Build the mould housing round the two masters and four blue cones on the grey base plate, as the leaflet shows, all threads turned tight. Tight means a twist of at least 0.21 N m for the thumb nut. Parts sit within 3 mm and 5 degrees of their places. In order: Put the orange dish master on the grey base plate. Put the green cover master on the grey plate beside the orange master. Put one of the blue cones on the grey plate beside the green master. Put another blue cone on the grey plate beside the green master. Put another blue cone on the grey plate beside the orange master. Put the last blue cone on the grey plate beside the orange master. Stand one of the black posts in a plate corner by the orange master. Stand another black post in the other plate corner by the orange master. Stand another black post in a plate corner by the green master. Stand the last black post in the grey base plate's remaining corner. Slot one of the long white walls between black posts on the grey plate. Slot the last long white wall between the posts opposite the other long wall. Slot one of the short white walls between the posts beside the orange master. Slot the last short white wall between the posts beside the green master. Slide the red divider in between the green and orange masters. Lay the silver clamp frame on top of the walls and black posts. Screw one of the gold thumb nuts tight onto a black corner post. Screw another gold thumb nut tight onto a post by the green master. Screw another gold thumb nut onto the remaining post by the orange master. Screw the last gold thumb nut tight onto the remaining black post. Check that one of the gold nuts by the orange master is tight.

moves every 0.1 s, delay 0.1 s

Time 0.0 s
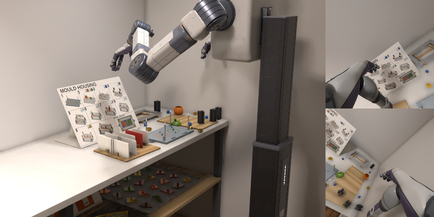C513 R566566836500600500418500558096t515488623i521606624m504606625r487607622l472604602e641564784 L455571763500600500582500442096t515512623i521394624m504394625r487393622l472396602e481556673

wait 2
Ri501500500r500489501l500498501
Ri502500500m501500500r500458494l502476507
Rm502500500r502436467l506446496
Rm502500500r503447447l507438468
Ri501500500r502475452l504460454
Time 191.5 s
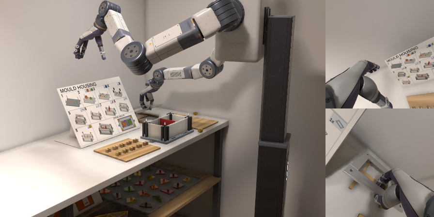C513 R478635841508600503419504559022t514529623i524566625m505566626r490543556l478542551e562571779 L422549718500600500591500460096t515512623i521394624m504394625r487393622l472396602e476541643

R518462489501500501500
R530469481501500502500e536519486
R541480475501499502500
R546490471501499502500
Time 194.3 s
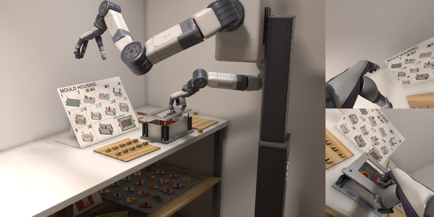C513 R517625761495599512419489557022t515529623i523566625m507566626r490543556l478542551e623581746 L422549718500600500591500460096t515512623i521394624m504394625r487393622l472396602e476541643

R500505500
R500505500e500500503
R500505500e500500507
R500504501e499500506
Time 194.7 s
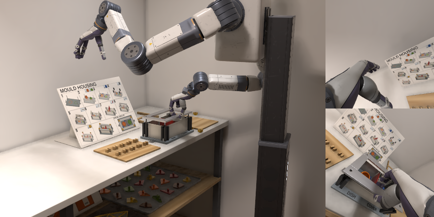C513 R517628762494599512419488558022t515529624i523566625m507566626r490543556l478542551e623581747 L422549718500600500591500460096t515512623i521394624m504394625r487393622l472396602e476542643

R499502501e499500503
R498500500501500501500
R499499498
R500499498
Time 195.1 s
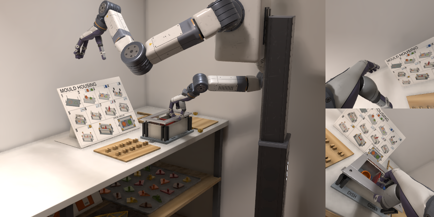C513 R517629762494599513419488557022t515529624i523565625m507566626r490543556l478542551e623581748 L422549718500600500591500460096t515512623i521394624m504394625r487393622l472396602e476541643

R502499498
R503499498
R503499499
R502499501
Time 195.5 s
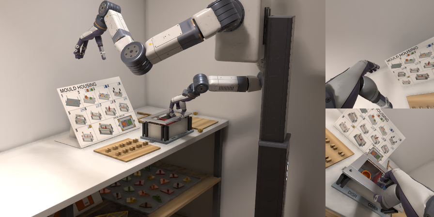C513 R517629761494599513419487557022t515529624i523566625m507566626r490543556l478542551e624581747 L422549718500600500591500460096t515512623i521394624m504394625r487393622l472396602e476542643

R502499502t505532487
R501499502
R499499502
R497499501
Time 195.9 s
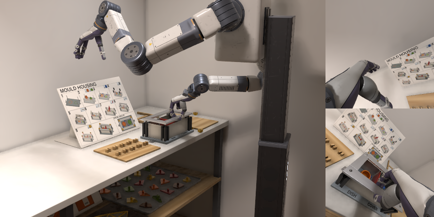C513 R517629762494599512419488557022t515529624i523565625m507566626r490543556l478542551e624581748 L422549718500600500591500460096t515512623i521394624m504394625r487393622l472396602e476542643

hold
R499498499
R500498498
hold
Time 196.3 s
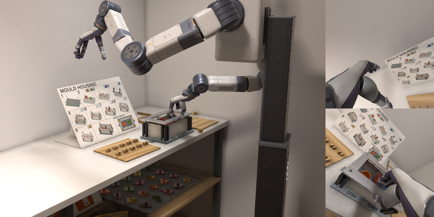C513 R517629762494599513419488557022t515528624i523565625m507565626r490543556l478542551e623581748 L422549718500600500591500460096t515512623i521394624m504394625r487393622l472396602e476542643

R501499499
hold
R501499500
hold
hold
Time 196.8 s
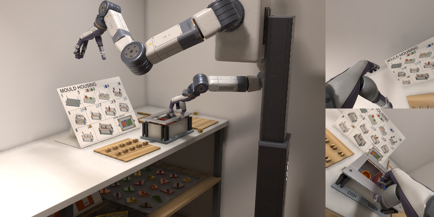C513 R517629762494599513419487557022t515529624i523565625m507565626r490543556l478542551e623581748 L422549718500600500591500460096t515512623i521394624m504394625r487393622l472396602e476542643

hold
hold
hold
R501498499
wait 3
R500502499
R500505500
R499504500
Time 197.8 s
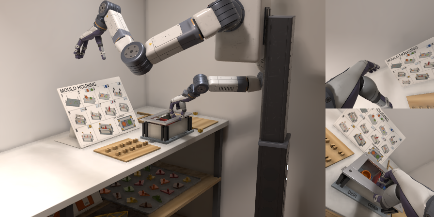C513 R517630762494599513419487557022t515529624i523565625m507565626r490543556l478542551e623581747 L422549718500600500591500460096t515512623i521394624m504394625r487393622l472396602e476542643

R498501501
hold
hold
R502499499t504533486i498482493
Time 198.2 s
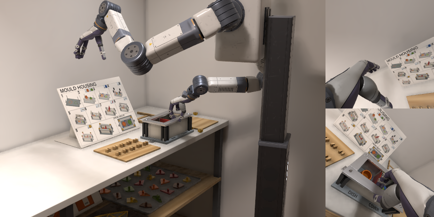C513 R517631762494599513419488557022t515528624i523565625m507565626r490543556l478542551e623581747 L422549718500600500591500460096t515512623i521394624m504394625r487393622l472396602e476542643

R503499498
R503499498
hold
R500499498
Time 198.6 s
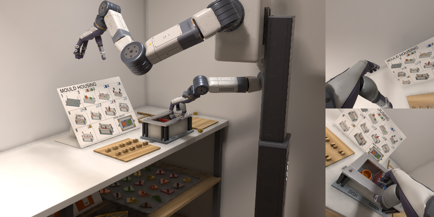C513 R517631762493599513419487557022t515529624i523565625m507565626r490543556l478542551e624581747 L422549718500600500591500460096t515512623i521394624m504394625r487393622l472396602e476542643

R499499498
R499500498
hold
R501499500
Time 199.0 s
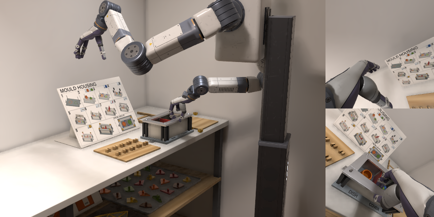C513 R517631761494599513419487558022t515529624i523565625m507565626r490543556l478542551e623581747 L422549718500600500591500460096t515512623i521394624m504394625r487393622l472396602e476542643

R502499502
hold
R501500501
R500501500
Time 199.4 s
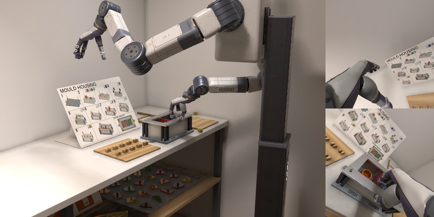C513 R517632762494599513419487557022t515529624i523565625m507565626r490543556l478542551e624581747 L422549718500600500591500460096t515512623i521394624m504394625r487393622l472396602e476542643

R500502499
R499501498
hold
R500499499
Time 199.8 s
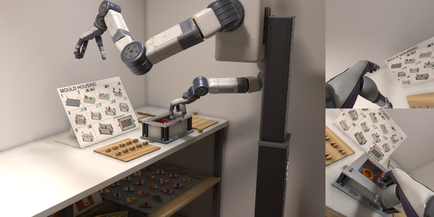C513 R517633762494599513419488557022t515529624i523565625m507565626r490543556l478542551e623581747 L422549718500600500591500460096t515512623i521394624m504394625r487393622l472396602e476542643

hold
R500500500500500500500t503525491i498486495m498484492
R500499500t501509498i499495499m499494498
Rt500499500i500501500m500501500
R501499500t500497500i500503500m501503500
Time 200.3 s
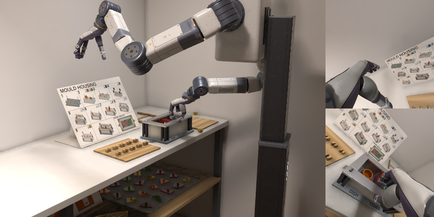C513 R517633762494599512419488557024t515527624i523566625m506566626r490543556l478542551e623581747 L422549718500600500591500460096t515512623i521394624m504394625r487393622l472396602e476542643

R501499500t500496500i500505500m501505500
Rt500493500i500508500m500508499r500498504l500498503
Rt500494500i500506500m500505499r500499504l500499503
Rt500497500i500502500r500498507l501498506
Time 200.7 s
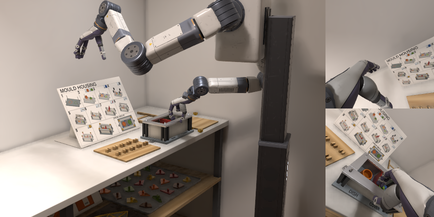C513 R517632762494599513419487557038t515521624i523574625m507574625r490541559l478541553e623581747 L422549718500600500591500460096t515512623i521394624m504394625r487393622l472396602e476542643

Rr500500504l501499503
R500498500m499499500l501498504
R499488501r500500502l501499503
R496477503500499499500r500499503
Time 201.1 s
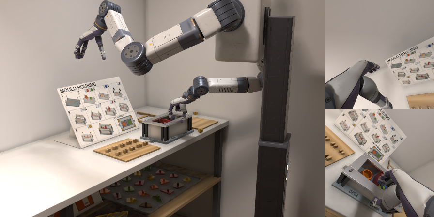C513 R517630762494599513419488557038t515520624i523573625m506573625r490541563l479539558e623581747 L422549718500600500591500460096t515512623i521394624m504394625r487393622l472396602e476542643

R487476509499490499500r500499503e491499530
R478482516498480498500m500501500l500500501e484495554
R469490524498473497500e475489572
R463497529497469496500e466482577
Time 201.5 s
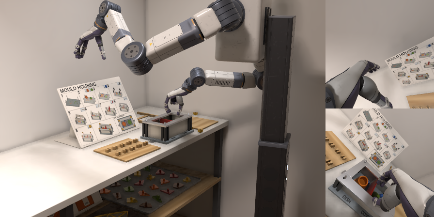C513 R509623767494599510407491537038t515520624i523573625m506573625r490540566l479539559e617579766 L422549718500600500591500460096t515512623i521394624m504394625r487393622l472396602e476541642

R461501531497467496500
R461501530497467496500
R462502530497467496500
R465504528497468496500
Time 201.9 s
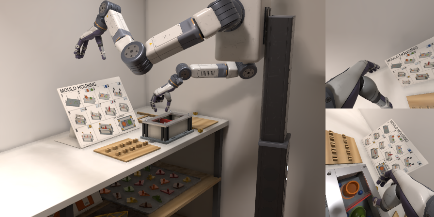C513 R493624779498600504400498490038t515520624i523573625m506574625r490540566l479539559e599568794 L422549718500600500591500460096t515512623i521394624m504394625r487393622l472396602e476541643

R470510526497471497500
R475517520497477498500
R483528513498487500500
R489535508
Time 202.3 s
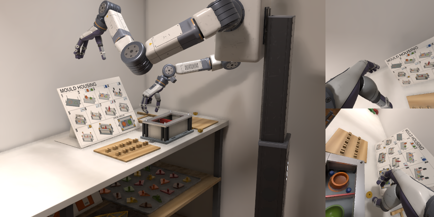C513 R483631787500600500409500459038t515520624i523573625m506574625r490540566l479539559e583562800 L422549718500600500591500460096t515512623i521394624m504394625r487393622l472396602e476541643

R495535504500499500500
R498526501
R500515500
hold
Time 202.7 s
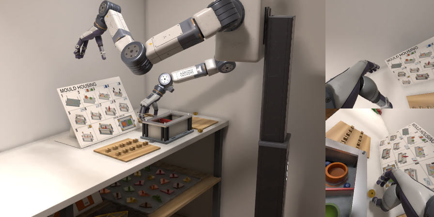C513 R481642788501600500409501458038t515520624i523573625m506574625r490540566l479539559e578565795 L422549718500600500591500460096t515512623i521394624m504394625r487393622l472396602e476541643

hold
R500500500
R500502500
R500511500
R500520501
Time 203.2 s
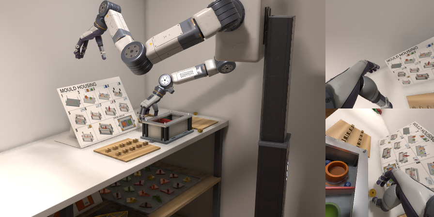C513 R481643788500600500409500458038t515520624i523573625m506574625r490540566l479539559e578566794 L422549718500600500591500460096t515512623i521394624m504394625r487393622l472396602e476541643

R500523501
R499520500t500504500i500495500m500495500
R500512500
R500505500
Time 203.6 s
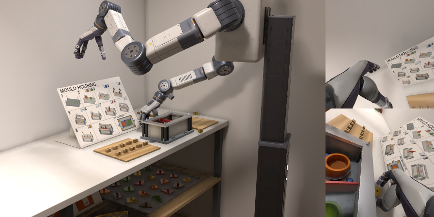C513 R481651788500600500409500458034t515522624i523571625m506572625r490540566l479539559e575568791 L422549718500600500591500460096t515512623i521394624m504394625r487393622l472396602e476541642

Rt500503500i500495500m500495500
Ri500495500m500495500
R500500500t500503500
Rt500503500i500495500m500495500
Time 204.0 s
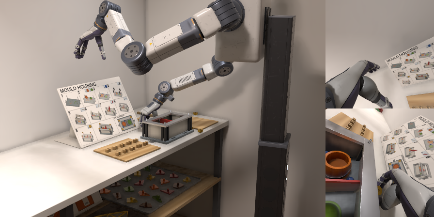C513 R481652789500600500409500458025t515525624i523565625m506565625r490540566l479539559e574568790 L422549718500600500591500460096t515512623i521394624m504394625r487393622l472396602e476541643

Rt500503500i501500500m500495500
Rt500498500
Rt500504499i500498499m500499499
Rt501509498i499495499m500498498r500500497l500501498
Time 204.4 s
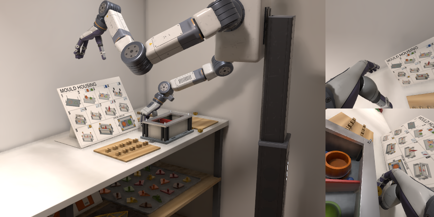C513 R481652789500600500409500458023t515525624i524564625m506562625r490540566l479539559e575568790 L422549718500600500591500460096t515512623i521394624m504394625r487393622l472396602e476541642

Rt501507499i499496499m500500499l501500497
Rr500500497
Rt501507499i499496499m500498499r500500497l501501498
Rt501508498i499495499l501501498
Rt501509498m500497499r500500497l501500498
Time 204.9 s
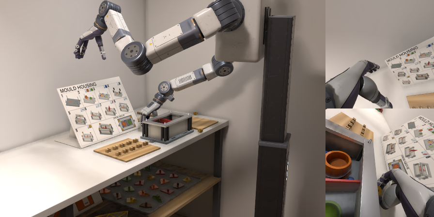C513 R481652789500600500409500458021t515527624i524563625m506562625r490540562l479540556e575568790 L422549718500600500591500460096t515512623i521394624m504394625r487393622l472396602e476541643

Ri499494498r500500497l500500498
hold
Rm500497499r500501497l500500498
hold
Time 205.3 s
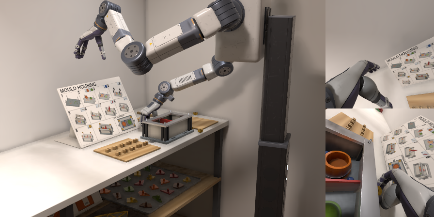C513 R481652789500600500409500458020t515528624i524563625m506562625r490540559l479540554e575568790 L422549718500600500591500460096t515512623i521394624m504394625r487393622l472396602e476541643

R500498500t500508498l500501498
R500487500
R500473500r500501499
R500461499
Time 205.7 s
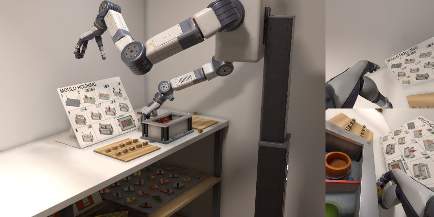C513 R481649789500600500409500458020t514528624i524563625m506562625r490541557l478541552e577567793 L422549718500600500591500460096t515512623i521394624m504394625r487393622l472396602e476541643

R500455496
R499453487500502500500t501509498r499501499l500501499
R498458476499504500500t502509498
R497469462499508500500t502511498i499494499m500496499
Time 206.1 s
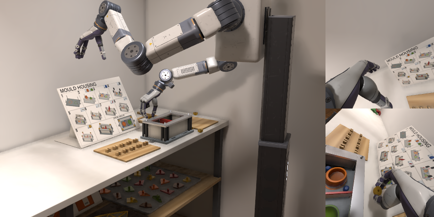C513 R481630785500600501408500460020t514528624i524563625m506562625r490542556l478541551e582563799 L422549718500600500591500460096t515512623i521394624m504394625r487393622l472396602e476541642

R496479452500512500500t502512497i499493498r500501500
R495487446500514500500i499492498m500495498
R495493449500513500500m500495498
R496501461499510500500
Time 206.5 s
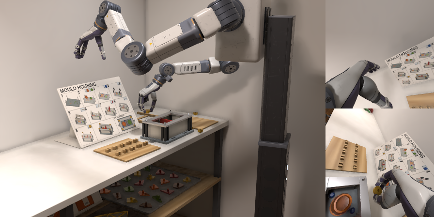C513 R479622766500600500403500476019t515528624i524563625m506562625r490543556l478542551e582569791 L422549718500600500591500460096t515512623i521394624m504394625r487393622l472396602e476541643

R497507476499506500500
R499507490
Rt501508498i499494498m500497499
hold
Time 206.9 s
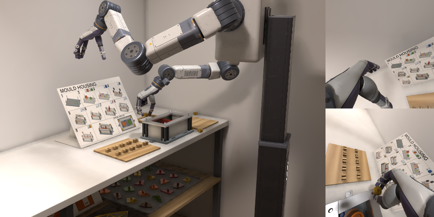C513 R479624756500600500401500483019t515528624i524563625m506562625r490543556l478542551e581573786 L422549718500600500591500460096t515512623i521394624m504394625r487393622l472396602e476541643

hold
Ri499495499
R500501501
R500502503
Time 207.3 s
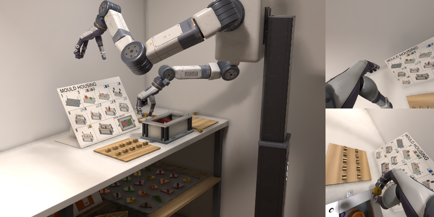C513 R479624757500600500401500483020t515528624i524563625m506562625r490543556l478542551e581573786 L422549718500600500591500460096t515512623i521394624m504394625r487393622l472396602e476541643

R501503502
R501504501
R500505500
R500506500
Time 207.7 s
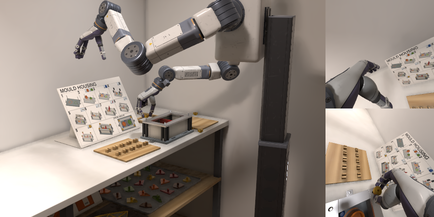C513 R479626757500600500401500483020t515528624i524563626m506562625r490543556l478542551e581573786 L422549718500600500591500460096t515512623i521394624m504394625r487393622l472396602e476541643

R500505499
R500505500
R500506500
R500505500
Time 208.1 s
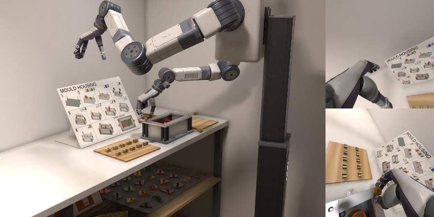C513 R479628757500600500401500483020t515528624i524563626m506562625r490543556l478542551e581573785 L422549718500600500591500460096t515512623i521394624m504394625r487393622l472396602e476541642

R500503500
R500500500t502510498i499493498
Rt502511497
hold
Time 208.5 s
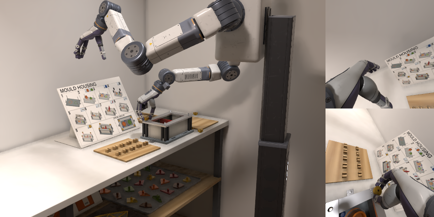C513 R479628757500600500401500483020t515528624i524563626m506562625r490543556l478542551e581573785 L422549718500600500591500460096t515512623i521394624m504394625r487393622l472396602e476541642

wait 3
R500499500t501510498
Rt501504499i500497499m500498499
Rt500499500i500501500m500501500
Rt500497500i500503500m500503500
Rt500496500i500505500m500505500
R501500500t500489500i500512500m500513500r500499502l500499501
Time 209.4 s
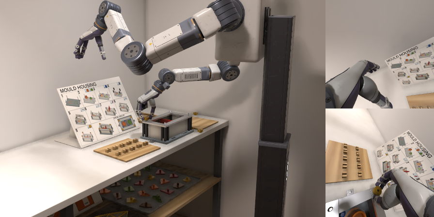C513 R479628757500600500401500483025t515525624i524566626m506565625r490543556l478542551e581573785 L422549718500600500591500460096t515512623i521394624m504394625r487393622l472396602e476541643

R507500500t500493500i500510500m500511500r500500504l501498505
R512501502r500499504l500498504
R510501510i500501500m500502500r500498506l501499506
R505500516r500498505
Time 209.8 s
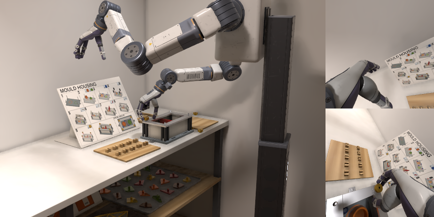C513 R482628758500600500402500483044t515518624i524578626m506576625r490542561l478540555e585573787 L422549718500600500591500460096t515512623i521394624m504394625r487393622l472396602e476541643

R507500518r500500503l501500504
R513501516i498494499r500500502
R519501507i498491499r500500502
R521501497i499489498
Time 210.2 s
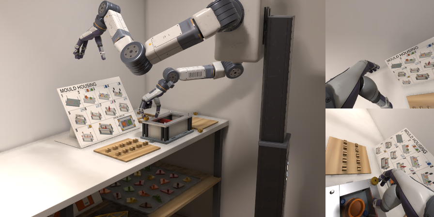C513 R486628765500600500401500483045t515518624i523581626m506576625r490541565l479539559e589571790 L422549718500600500591500460096t515512623i521394624m504394625r487393622l472396602e476541642

R517501486i500489498
R511501478i501494499
R504501476i501500500
R500501477i501504501
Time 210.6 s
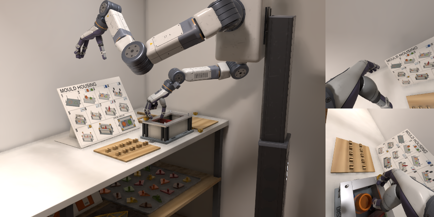C513 R491628759499600500401499484038t515518624i523570624m505571624r490541566l479540559e593572788 L423549718500600500591500460096t515512623i521394624m504394625r487393622l472396602e476541643

R494502478
R487502482i500504501m502509502
R481502493m501511503
R479502503m501511503
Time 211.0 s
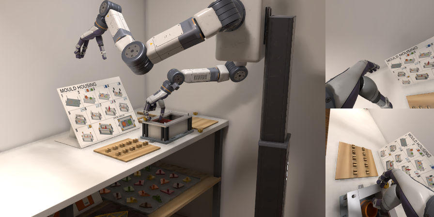C513 R487628752499600500401499483040t515518624i524575625m507572624r490541566l479540559e589575784 L423549717500600500591500460096t515512623i521394624m504394625r487393622l472396602e476541642

R483502514m500509502
R489501522m500505501
R496500524m499501500
R500499521m499498500
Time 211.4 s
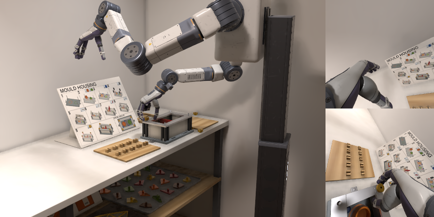C513 R482629758500600499402500483046t515518624i524578626m507581626r490541566l479540559e585573786 L422549718500600500591500460096t515512623i521394624m504394625r487393622l472396602e476541642

R507500518m499495499
R513501515i499494499
R518501506i499491499
R521501497i500489499
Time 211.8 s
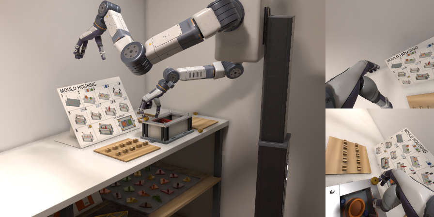C513 R486629764500600500401500483046t515518624i523581625m506576625r490541566l479540559e589571790 L422549718500600500591500460096t515512623i521394624m504394625r487393622l472396602e476541642

R517501486i500489499m500499500
R512501477i501493500
R505500474
R500501477i501503501
